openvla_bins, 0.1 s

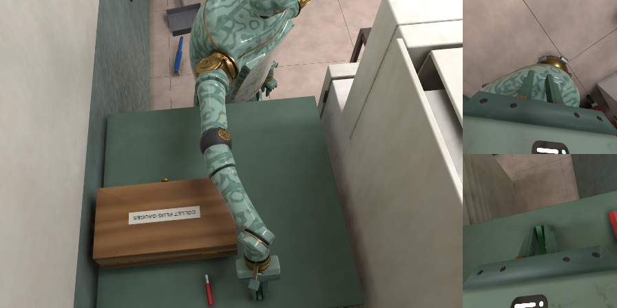R 77 386 1171, 7 85 52, -99 10 -3, 18. L 176 -322 2216, 2 49 87, 68 63 -37, 24. Base. Camera 2086, -2 -50 -87

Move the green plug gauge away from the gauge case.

129 124 125 128 128 128 1 128 128 128 128 128 128 55 128 128 128
